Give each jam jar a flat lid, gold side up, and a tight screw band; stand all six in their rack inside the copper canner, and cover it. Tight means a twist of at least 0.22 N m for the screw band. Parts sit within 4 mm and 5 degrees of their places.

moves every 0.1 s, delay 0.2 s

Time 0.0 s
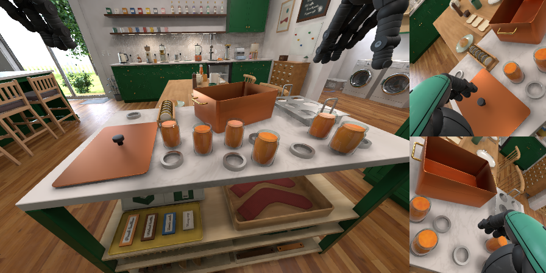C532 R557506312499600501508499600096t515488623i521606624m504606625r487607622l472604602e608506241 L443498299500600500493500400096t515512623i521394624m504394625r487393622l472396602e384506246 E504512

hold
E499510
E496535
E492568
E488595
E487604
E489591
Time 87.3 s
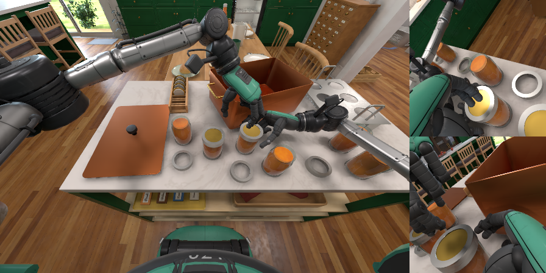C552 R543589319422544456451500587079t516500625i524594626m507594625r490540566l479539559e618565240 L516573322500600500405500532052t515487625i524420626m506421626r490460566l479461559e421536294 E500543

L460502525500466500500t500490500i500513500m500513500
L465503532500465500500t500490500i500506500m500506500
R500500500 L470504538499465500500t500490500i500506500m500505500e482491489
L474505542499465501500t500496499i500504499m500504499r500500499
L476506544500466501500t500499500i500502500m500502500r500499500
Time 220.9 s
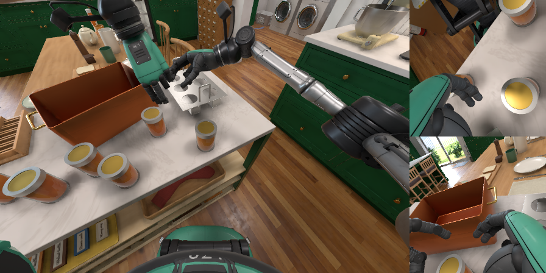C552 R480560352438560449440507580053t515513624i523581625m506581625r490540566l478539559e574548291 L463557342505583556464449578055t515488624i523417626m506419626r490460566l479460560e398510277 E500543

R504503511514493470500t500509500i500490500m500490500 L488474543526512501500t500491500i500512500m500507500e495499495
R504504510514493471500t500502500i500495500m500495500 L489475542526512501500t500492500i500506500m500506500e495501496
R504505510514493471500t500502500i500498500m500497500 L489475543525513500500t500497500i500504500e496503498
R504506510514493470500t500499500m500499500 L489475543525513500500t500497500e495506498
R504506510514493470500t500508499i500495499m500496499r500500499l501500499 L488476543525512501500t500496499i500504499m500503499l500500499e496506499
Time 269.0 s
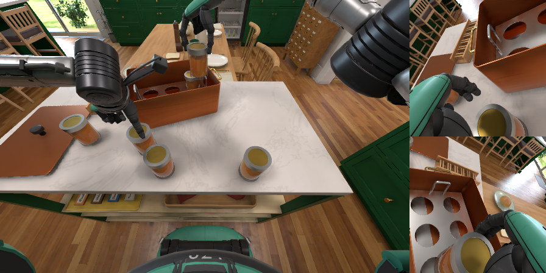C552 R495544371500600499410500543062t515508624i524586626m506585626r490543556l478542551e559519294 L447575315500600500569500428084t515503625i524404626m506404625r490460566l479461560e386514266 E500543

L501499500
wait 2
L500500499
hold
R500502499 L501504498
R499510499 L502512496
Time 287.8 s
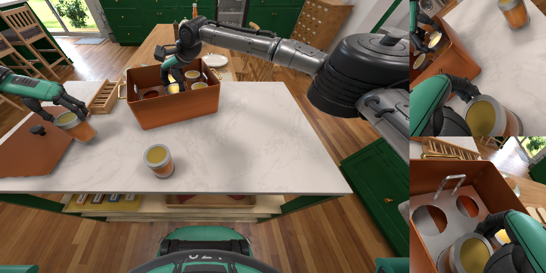C552 R472579364499600499425500566062t516507625i524584625m507583626r490543556l478541551e557530296 L392579325500600500403500476062t516492625i524414625m506416625r490458556l478458551e372534240 E500543

hold
hold
L501498500
hold
hold
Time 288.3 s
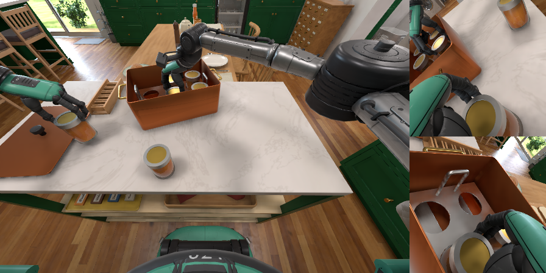C552 R472580364499600500425500566062t516507625i524584625m507583626r490543556l478541551e557531296 L392579325500600500403500476062t516492625i524414625m506416625r490458556l478458551e372534240 E500543

R500499499 L502497500
hold
Rt501534494m499484496
L500498499
hold
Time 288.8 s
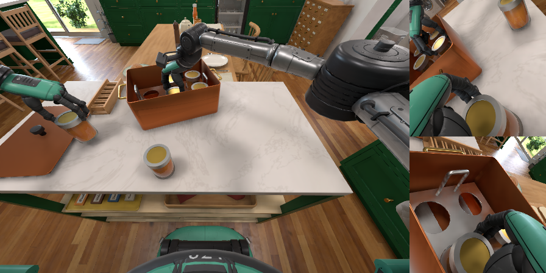C552 R472580364499600500425500566062t516507625i524584625m506583625r490543556l478541551e557531296 L392578325500600500403500476062t516492625i524414625m506416625r490458556l478458551e372534241 E500543

R501500499t501517499i499491500m500492499
Rt501500500i501500500m501500500
R501499500t500499500i500501500m501501500
Rt500499500i500502500m500502500
R500499499t500499500i500502500m500502500
Rt500498500i500503500m500503500
Rt499495500i500506500m500507500r500498504l500499501
Rt499497500l501498505
Ri500503500r500498507l500499504 L501497500
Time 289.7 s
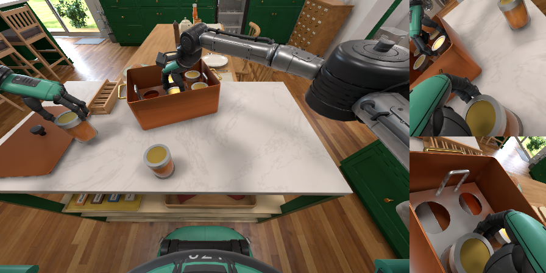C552 R472580364499600500425500566070t516503625i524588626m506587625r490543556l478541551e557531296 L392578325500600500403500476062t516492625i524414625m506416625r490458556l478458551e372534241 E500543

Rl500499503 L505491504499499500500
Rt500501500r500500504l500500502 L510483509499497500500
Rr500500502 L515474515500496500500t501466494r500499499
R501498500r500500502l501500502 L517468519500496500500e505492518
R501486500r500500502 L521463523500495500500e507489522
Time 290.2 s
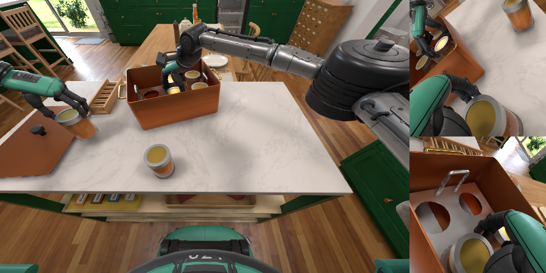C552 R472580364499600500425500566077t515501625i524592626m506592625r490541564l478540557e557531296 L396573329500600499404500473062t516492625i524414625m506416625r490458556l478458551e372533244 E500543

R500472499t500497500i500503500m500503500l500500502e500485499 L523459525501494500500e509488525
R500460493500498500500t500496500i500504500m500504500l500500502e503479498 L525459527501494501500e512488528
R499455484500497500500e507478497 L526460529500494500500e515486530
R499467467500494500500e518482496 L529465531500494500500
R498484451500491500500 L531469533500493500500
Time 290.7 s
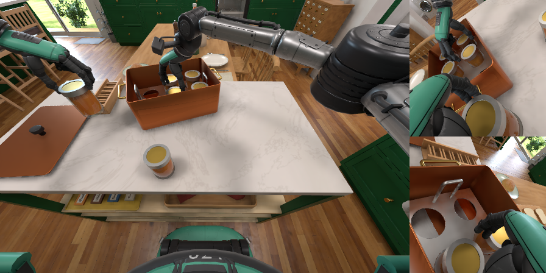C552 R471566361499600500423500564084t515497624i524596626m506596625r490541566l478539559e558524295 L407554343500600499407500463062t515492625i524414625m506416625r490457555l478458551e378527257 E500543

R498497442499489500500 L533475536501493500500
R498502440499489500500 L535481538501493500500
R497506440499489500500e521496495 L535489539501493501500
R496508440499489500500 L535494539501494500500
R497511440499489500500 L533500537501494500500
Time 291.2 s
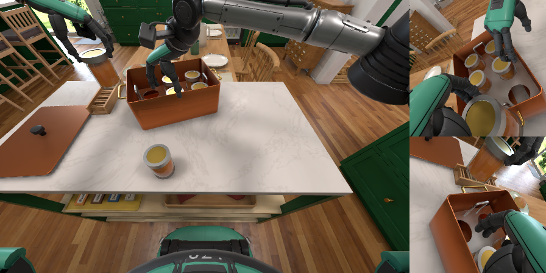C552 R470563336499600500414499551084t515497624i524596626m506596625r490541566l478539560e570520293 L423543360500600499412500453062t515492625i524414625m506416625r490457555l478458551e392520275 E500543

R497514441499489500500 L530504533501495500500
R497516445499490500500e505503499 L524506527501496500500
R497515449500490500500e503500499 L518505521501497500500
R497512458500492500500 L510503512
R498509467499494500500 L504500504501499501500
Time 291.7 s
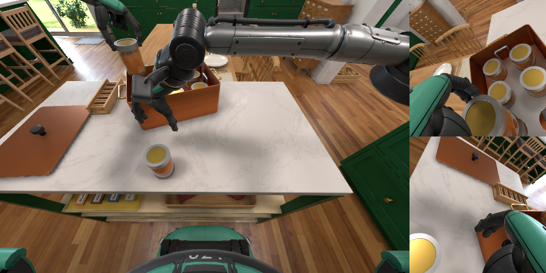C552 R467569307499600500406499534084t515497624i524596626m506596625r490541566l478539560e575521291 L438544376500600499416500446062t515492625i524414625m506416625r490457555l478458551e409519287 E500543

R499506481499496500500
R500502492
hold
hold
hold
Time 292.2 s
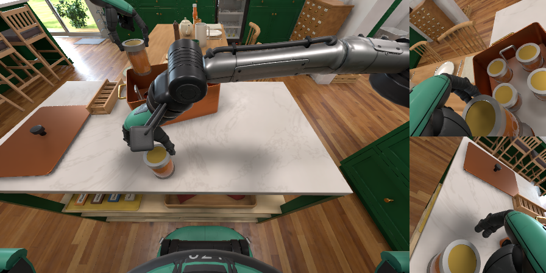C552 R467573296499600500404499527084t515497624i524596626m506596625r490541566l478539560e575522292 L440545379500600500417500444062t515492625i524414625m506416625r490457555l478458551e410519288 E500543

hold
L500497499
L499497499
hold
hold
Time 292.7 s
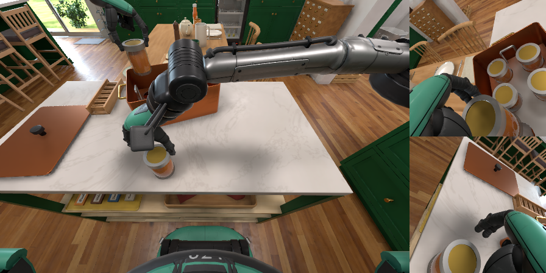C552 R467573296499600500404499527084t515497624i524596626m506596625r490541566l478539560e575522292 L440545379500600500417500444062t515492625i524414625m506416625r490457555l478458551e410519288 E500543

hold
R500509498500501499500 L499506500
R501519497t500503500i500498500m500498500 L497515501500499499500
R500522497t500505500i500496500m500495500 L497525501
R500519499i500496500 L498530501e490512496
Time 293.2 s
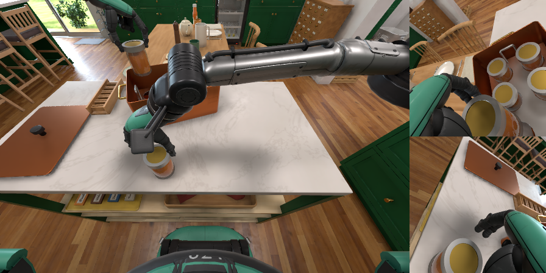C552 R467577295500600500404500528083t515498625i524596626m506596625r490541566l478539560e575523292 L439549379500600500417500444062t515492625i524414625m506416625r490457555l478458551e409520288 E500543

R500511499t499504500i500496500m500495500 L500532500e491512497
Rt499504500i500496500m500495500 L500530499e492513497
Rt500504500i500496500m500495500 L500525499e494511497
Rt500504500i500496500m500495500 L500519499
Rt500504500i500496500m500495500 L500509499
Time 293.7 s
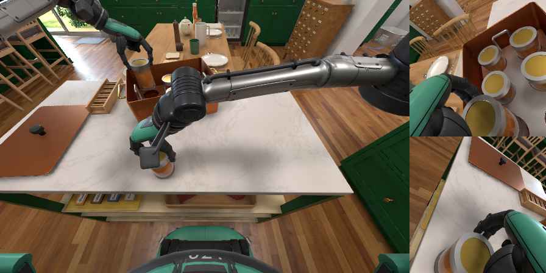C552 R467582295500600500404500528069t515505625i524589626m506588625r490541566l478539560e575526292 L438564379500600500417500444062t515492625i524414625m506416625r490457555l478458551e405527286 E500543

Rt500499500i500496500m500500499
Ri500495500m500501500
R501500499t500511500i499496500m500494499r500500499l500500499
Rt501524498i499490499m500488498r500500497l500500497
Rt502534495i498484499m500483497l501500497
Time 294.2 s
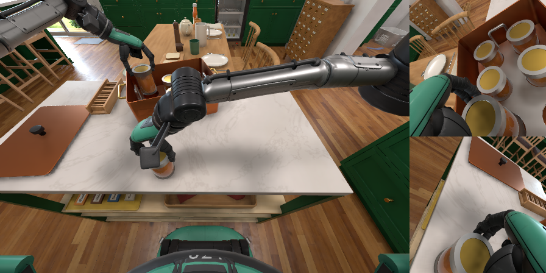C552 R467582295500600500404500528064t515506625i524586626m506586625r490541565l478539559e575526292 L438567379500600500417500444062t515492625i524414625m506416625r490457555l478458551e405528286 E500543

Rt502532495r500500497
Rt502533494i498482498m500482496r500500497l501501498
Rm500482497l501501498
Rr500500497l500500498
R500498499l500500498 L500499500
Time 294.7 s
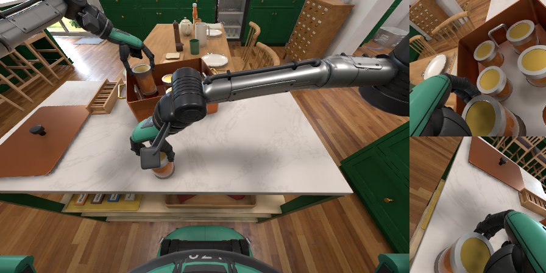C552 R467582295500600500404500528062t515508624i524585625m506585625r490541561l479540555e575526292 L438567379500600500417500444062t515492625i524414625m506416625r490457555l478458551e405528286 E500543

R500490499r500501497l500500498 L500504500
R500482499 L501509500
R500483500r500501498l500501498e500488498 L501514500
R500490500e500493499 L500518499
Rr499501498e499499500 L500520499
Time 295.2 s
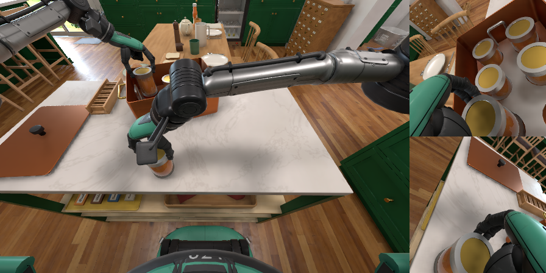C552 R467577295500600500404500528062t515508624i524585625m506585625r490542557l479541552e575523292 L438573380500600500417500444062t515492625i524414625m506416625r490457555l478458551e405530287 E500543

L500520499
L500515500
L500511499t503467494i497517499
L500505499
L500500499
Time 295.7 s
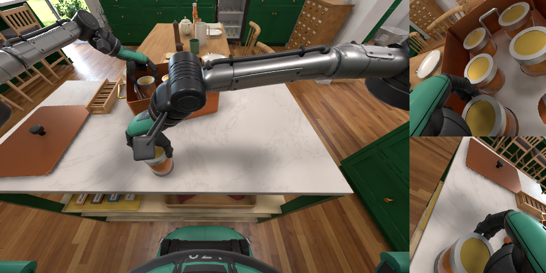C552 R467577295500600500404500528062t515508624i524585625m506585625r490542556l478541551e575523292 L438582380500600500417500444062t516492625i523414625m506416625r490457555l478458551e404534286 E500543

hold
hold
hold
L500499499t501474497i499513499m501512498
Lt500491500i500504500m500504500
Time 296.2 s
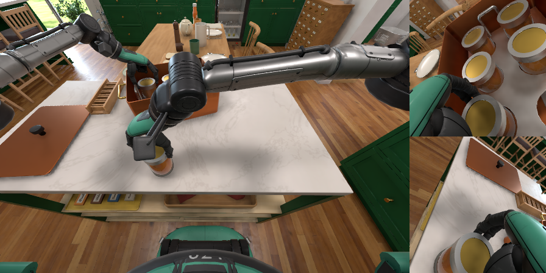C552 R467577295500600500404500528062t515508624i524585625m506585625r490542556l478541551e575523292 L438582380500600500417500444062t516492625i523414626m506416625r490457555l478458551e404534286 E500543

Lt500501500i500499500m500499500
Rt501533494i499483498r500501500l500501500 Lt500501500i500499500m500499500
Lt500501500i500498500m500498500
Lt500502500i500498500m500498500
Lt500506500i500494500m500495500r500501501l500501501
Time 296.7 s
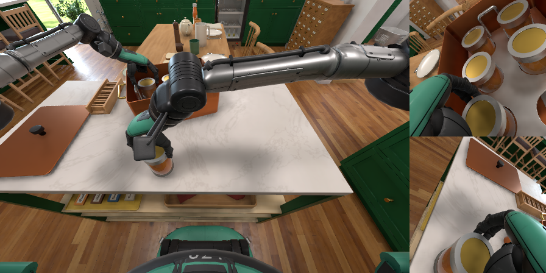C552 R467577295500600500404500528062t514508624i525584625m506585625r490543556l478542551e575523292 L438582380500600500417500444068t516495625i523412626m506413626r490457555l478458551e404534286 E500543

Li500494500m500494500r500501502l500500503
R499495502501501500500 Lt499503500i500497500m501496500r500500505l500501504
R497486508501504500500 Li500501500r500501504l501502506
R495476516500507500500 Lt499499500r500502507
R493468522500509500500 Lr500501505l500501502
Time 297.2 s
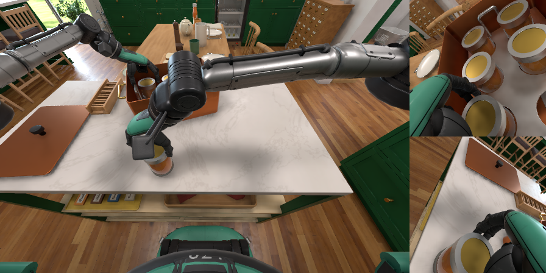C552 R466574297500600500405500531062t514508624i525584625m506585625r490543556l478542551e574522292 L438582380500600500417500444078t515500625i523407626m506408626r490459561l478460556e404534286 E500543

R492463526500511500500e488482499 L500491500r500500504l500500502
R491458530500512500500e486478498 L500475500r500500502
R489456534500514500500e483478498 L496461497500497500500t500496500i500504500m500505500l501501502
R488457537501515500500 L487456491500489500500t500491500i500509500m500510500
R487463540501515500500 L473463485500480501500t500489500i500511500m500511500
